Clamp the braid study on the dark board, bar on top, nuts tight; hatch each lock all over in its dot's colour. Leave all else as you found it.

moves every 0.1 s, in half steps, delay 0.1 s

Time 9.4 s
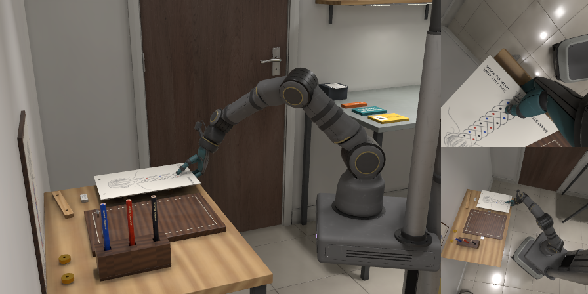C519 R466644608411534469532594511002t513533605i518549605m503546606e552567570

Rt502515493
Rm501494497
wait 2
R500496500497500509500
R500494500493500518500
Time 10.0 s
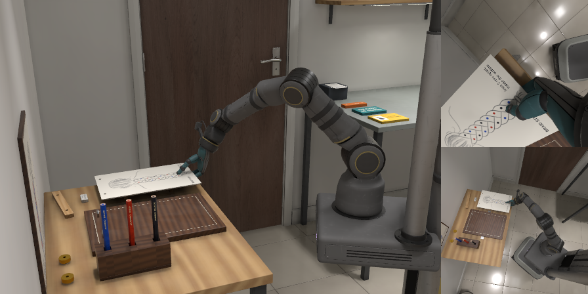C519 R466644608411534469532594511000t513535604i517546604m504546605e552567570

R501490501488500530500
R503488500486500537500
R501486501485500541500
R501484501485500544500
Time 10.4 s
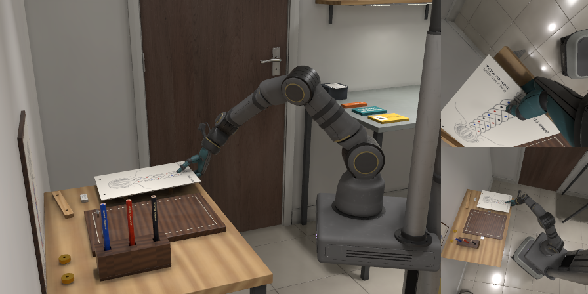C519 R466642608408521468520598506000t513535604i517546604m504546605e554566573

R501478501485500544500
R500466500486500543500
R501446496488500536500
R503432483492498528500
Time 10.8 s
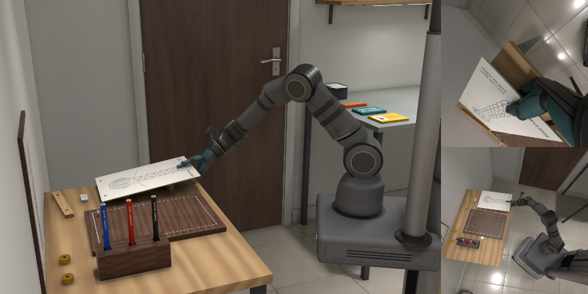C519 R466638608406496467496600499000t513535604i517545604m504546604e556566578

R509438453496498518500
R516456418500498511500
R520478388504498507500
R522492374506498506500
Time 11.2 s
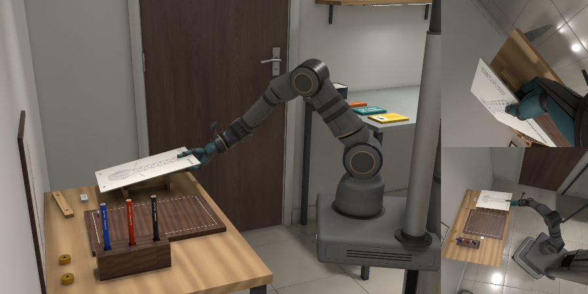C519 R467629603407483467484599495000t513534604i517545604m504545604e561561576

R525500368507498504500
R527502367507496504500
R527502367507496504500
R525504368507496504500
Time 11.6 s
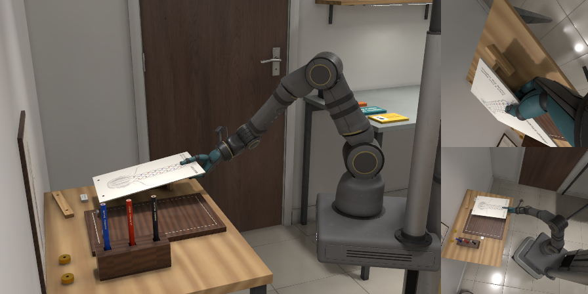C519 R471628582408482466481598499000t513534604i517545604m504545604e569556569

R524504370507498504500
R524504375506498503500
R520502394506498503500t500515494i500493498m500496499
R516502421
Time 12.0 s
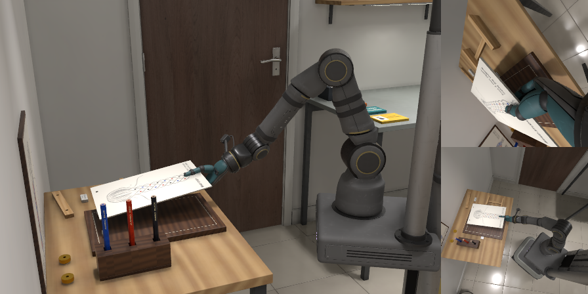C519 R475628561409481464479598503000t513534604i517545604m504545604e575553564

R509500453
hold
R501498493
hold
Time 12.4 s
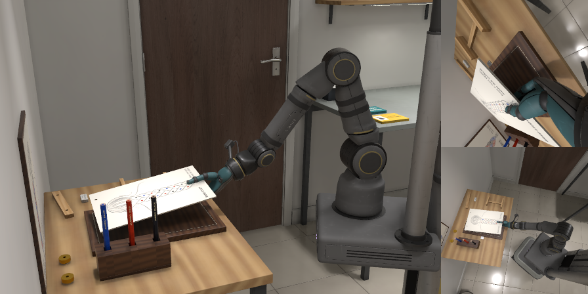C519 R477629551409482463479598504000t513534604i518545604m504545605e577552562

hold
hold
R499508501496500501500
R499516501493502502500
R500526500489504500500
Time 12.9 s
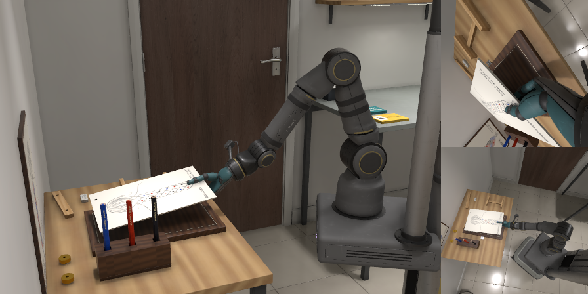C519 R477629551409481463478598504000t513534604i518545604m504545605e577552562

R500530500486506500500
R501530499486506500500
R500526500489504500500
R501518501
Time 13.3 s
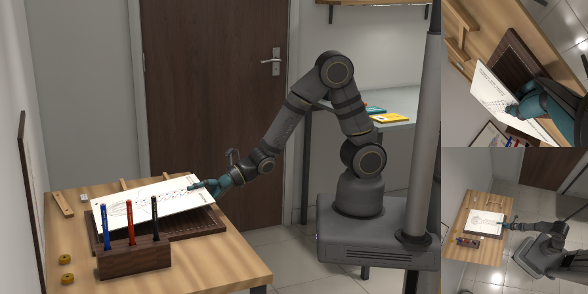C519 R477634550408479467479598497000t513534604i518545604m504545605e573554561

hold
hold
hold
R499500501497500500500
R499502501
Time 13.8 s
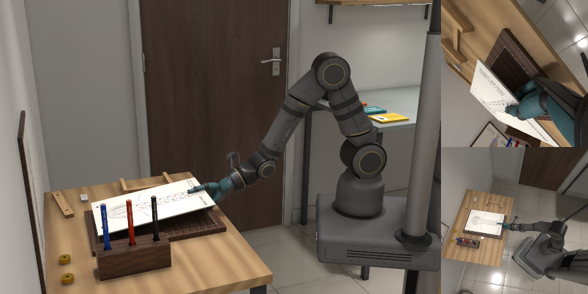C519 R477636550408479468479598496000t513534604i518545604m504545605e570555561

hold
R499504501500498500500
R499502501501498499500
R499502501501500496500
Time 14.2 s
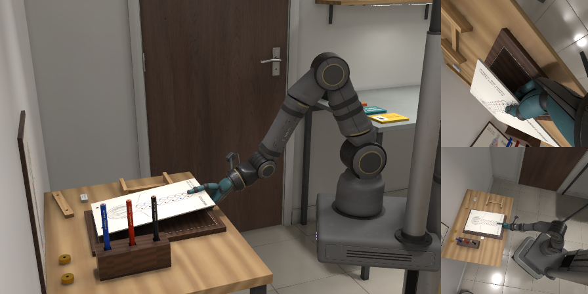C519 R477636550408479468479598495000t513534604i518545604m504545605e570555561

R499500501501500496500
R500500500501500493500
R497500500501500493500
R497500500503500491500
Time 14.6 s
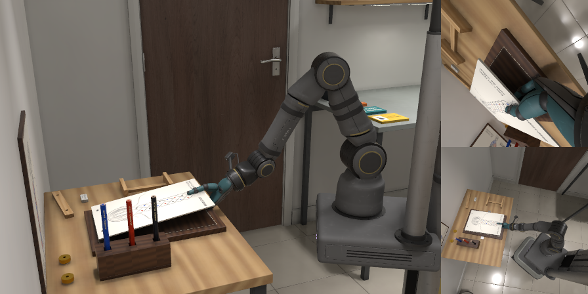C519 R477637551407481467482598496000t513534604i518545604m504545605e570555561

hold
hold
hold
hold
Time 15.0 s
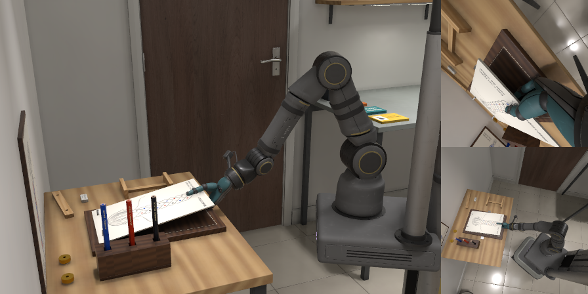C519 R477637550407486467486599497000t513534604i518545604m504545605e571554561

R501498501500500494500t501512496i500495498m500497499
R501498501501500490500t500504499i500498500m500499500
R501496501504500484500t500499500i500501500m500501500
R501496501505500483500t500499500i500501500m500501500
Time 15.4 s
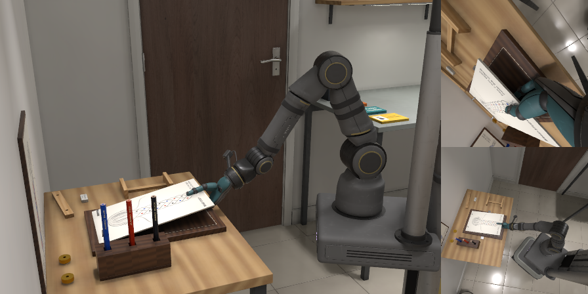C519 R477637550406488467488599497000t513533604i518545605m504546605e572554561

R501496501504500482500t500498500i500502500m500502500
R503496503504502482500t500498500i500503500m500503500
R503496503503502480500t500494500i500506500m500506500
R503496503505502480500t500494500i500508500m500507500
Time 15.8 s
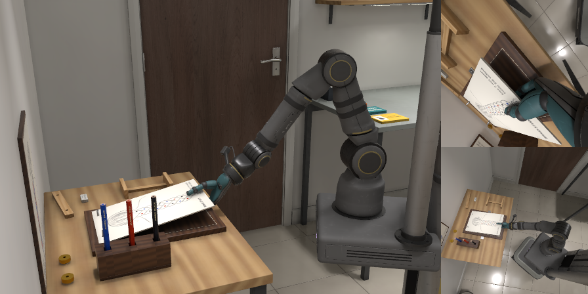C519 R477637550406498467498600500005t513531605i518548605m504548605e575553562

R503500500507500476500t500495500i500508500m500507500
R501500501508500474500t500497500i500506500m500505500
R500500503510500473500i500502500
R499500504511500472500i500499500
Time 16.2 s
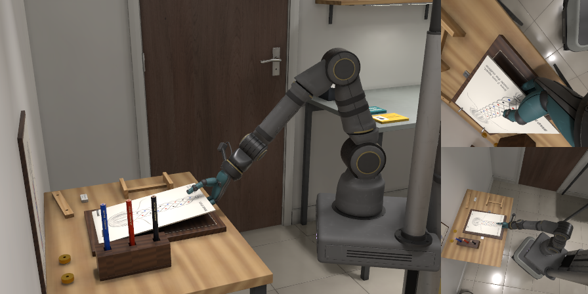C519 R478637550406511467510599503020t513525605i518557605m504557605e577552563

R501502504512500467500i500497500m499499499
R504506504514500463500m499498499
R511510508516502457500m500497500
R519512512518502453500i500498500
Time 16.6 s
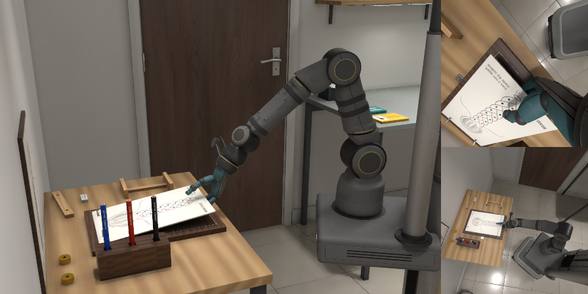C519 R478638550410528467526596509020t513524605i518557605m503557605e577552561

R523512514519502449500
R523512514521502447500
R521508512521502447500m500499500
R519508510519502449500e460522469
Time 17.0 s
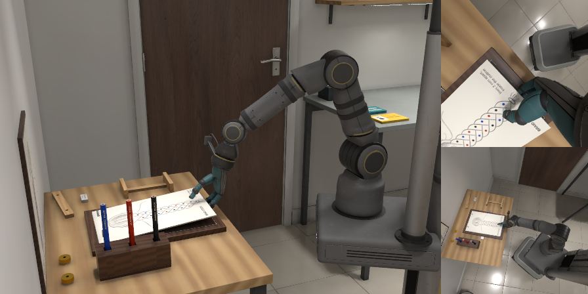C519 R481641552420553472550585517018t513524605i518555605m504555605e574554558

R520506508516502455500
R521504510512500462500
R523502508511500469500i499499500
R521498510508500474500
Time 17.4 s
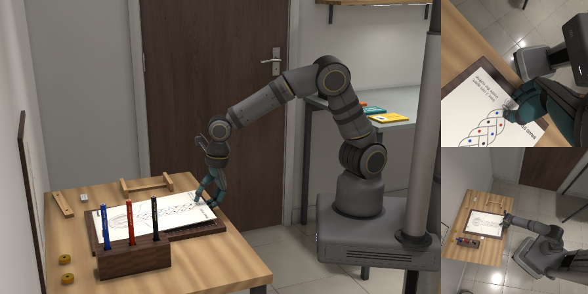C519 R485643553437574479570567524018t513524605i518555605m503555605e568557553

R514484505505496483500i500501500
R507462507504488490500t500497500i500503500m500502500
R499436518504470493500t500491500i501509500m500508500
R491418538508450491500t500491500m500509500
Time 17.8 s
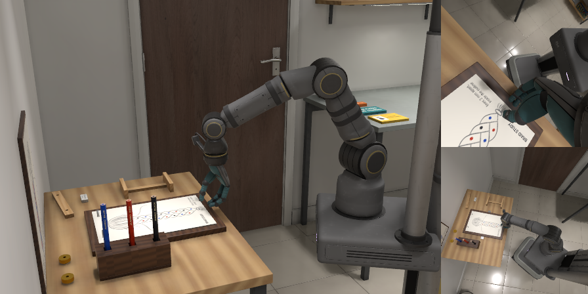C519 R488642554445582481577558527018t513524605i517555605m503555605e566558553

R480430572514424489500
R470454599520404488500i500502500
R465480619522392488500
R465492628524386490500
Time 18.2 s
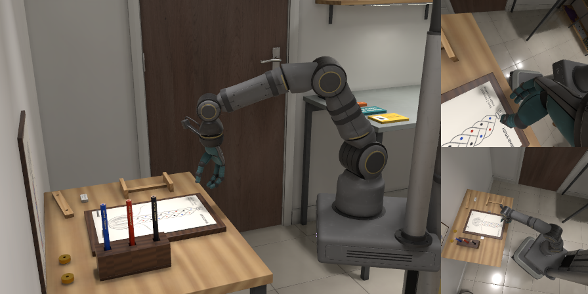C519 R486630563459586469565551556036t512515605i518563605m503564605e566558555

R465498631525384491500
R465498631527382495500
R463498629527382498500
R465498628528382502500
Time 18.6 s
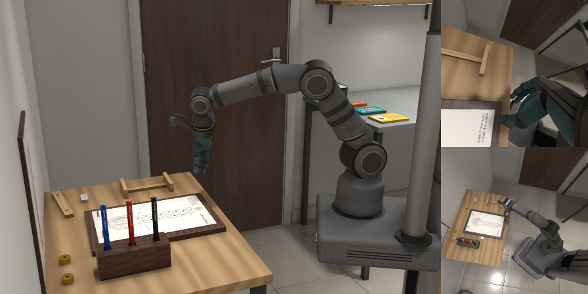C519 R481629583486592463520539590036t512515605i518563605m503564605e561560560

R465498628527382507500
R466498626527382510500
R468498625524382512500
R469500623524384515500
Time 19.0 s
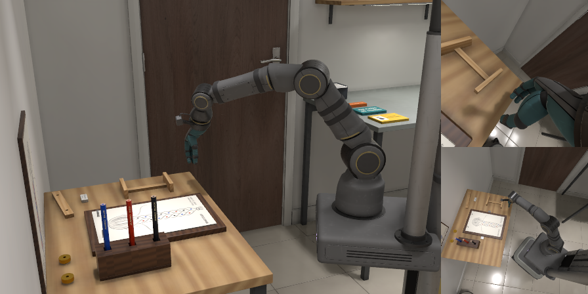C519 R476629603505596474460526588036t512515605i518563605m503564605e560561567

R469500623521384518500
R469502621520386522500
R473512611517392522500
R479526594514406522500
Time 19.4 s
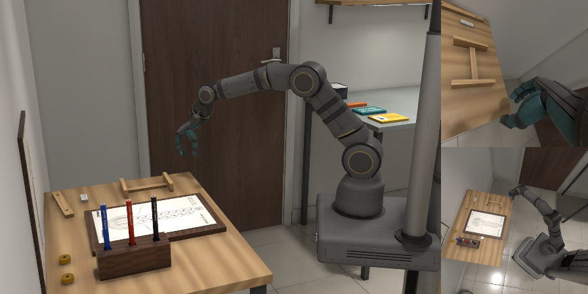C519 R472630620509599489417514554036t512515605i518563605m503564605e559564581

R487538562509430517500
R493544535506454511500
R496534513502476507500
hold
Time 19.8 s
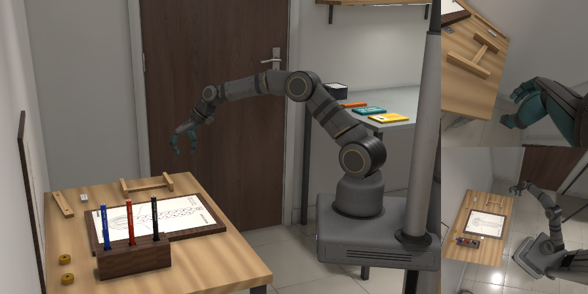C519 R469635635502600499400502506036t512515605i518563605m503564605e560572596

hold
hold
hold
B501500501
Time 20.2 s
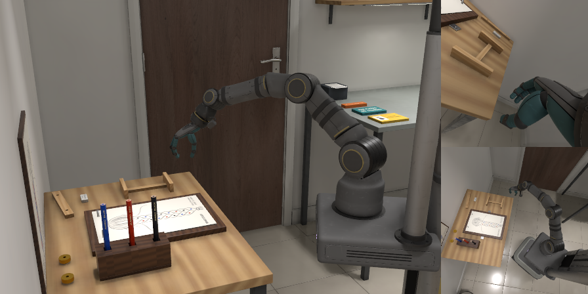C519 R468637635500600499400500502036t512515605i518563605m503564605e560574598

B506498508
B517494520
B530489536
B543485551
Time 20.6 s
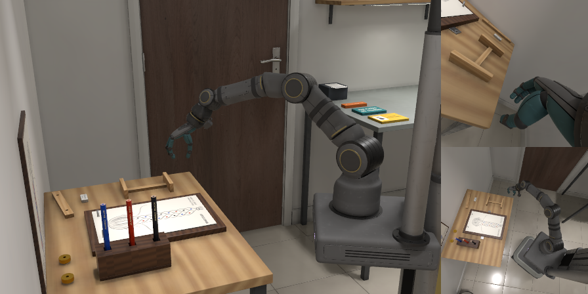C519 R463637632500600500400500498036t512515605i518563605m503564605e557574598

B552483563
B560481571
B564480577
B567480580
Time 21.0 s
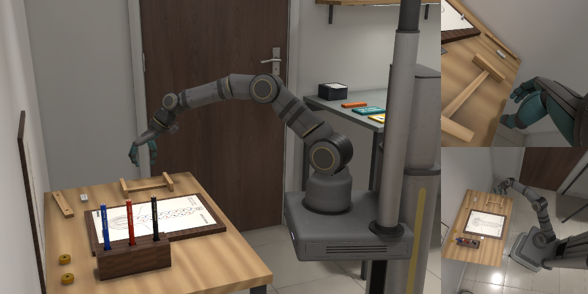C519 R432637615500600499402500481036t512515605i518563605m503564605e533574598

B565480579
B561481573
B554483565
B545486554
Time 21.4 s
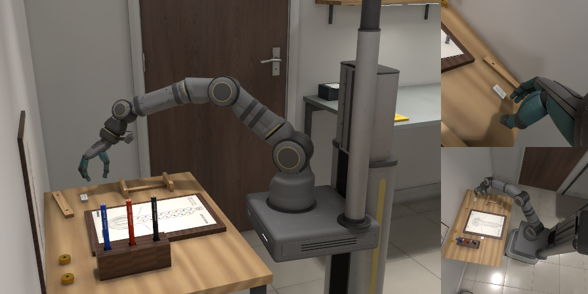C519 R401637588500600499408500461036t512515605i518563605m503564605e503574592

B534489541
B521492525
hold
hold
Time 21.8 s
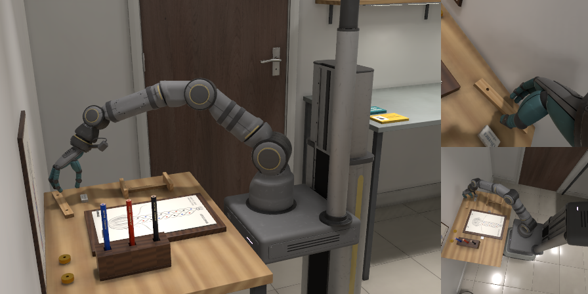C519 R387638572501600500412500452036t512515605i518563605m503564605e486574586

hold
hold
hold
hold
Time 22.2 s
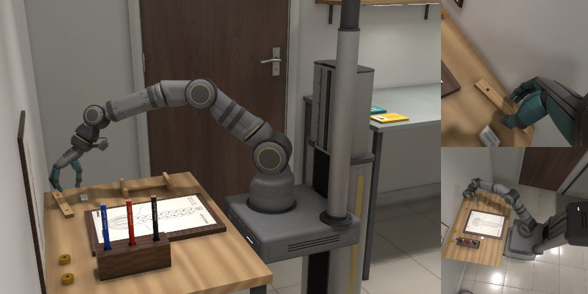C519 R388637572500600499412500452036t512515605i518563605m503564605e486574586

R487512493t500502500i500499500m500499500
R476526488t500504500i500498500
R469544483t501508499i500495499m500497499
R472554486t500502500i500499500m500499500
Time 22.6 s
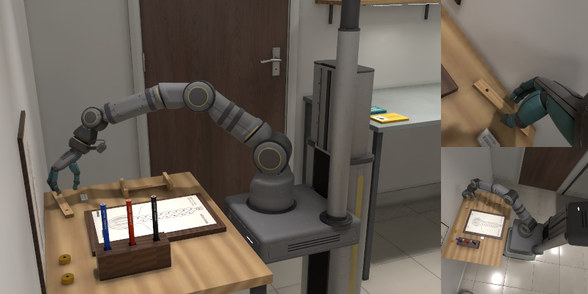C519 R386639571500600499412500452033t513518605i518562605m503563605e484575585

R481554490t500505499i500497499m500497499
R490548496t500503500i500497500m500496500
R497532497m500496500
Rt500502501i500497501m500496501
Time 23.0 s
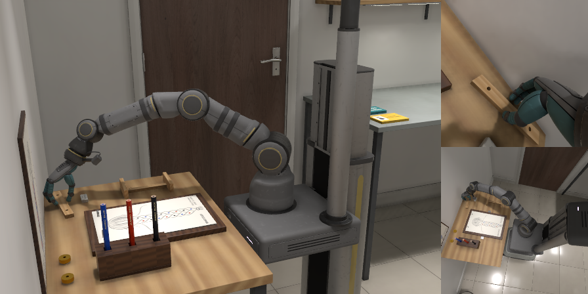C519 R383648570500600499412500452024t513523604i518558605m504559605e480581585

Rt500498500i500499500m500496500
Ri500502500m500495500
Rt500503500i500499500m500499500
Rt500509498i500496499
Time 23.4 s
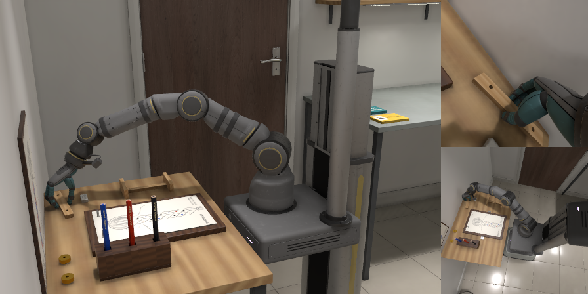C519 R383649570500600499412500452024t513521604i518558605m503555605e480582585

Ri500494499
Rm500498499
hold
hold
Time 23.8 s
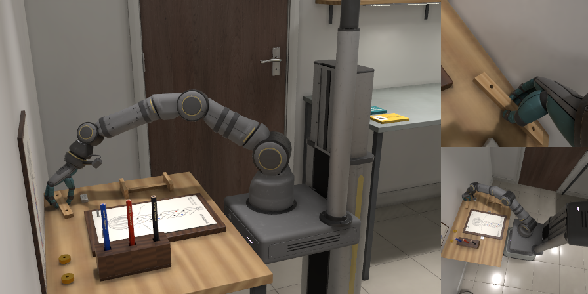C519 R383649570500600499412500452020t513524604i518556605m503557605e480582585

R500482500t501506499
R501460499
R508428491501502501500
R521410479
R550422446500508500500
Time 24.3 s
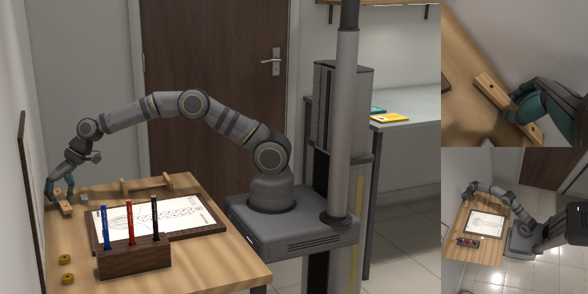C519 R383645570500600500412500452021t513523604i518556605m503557605e481580584

R580448413500510500500
R603478386500514500500
R614492374500514500500
R617498371501514499500
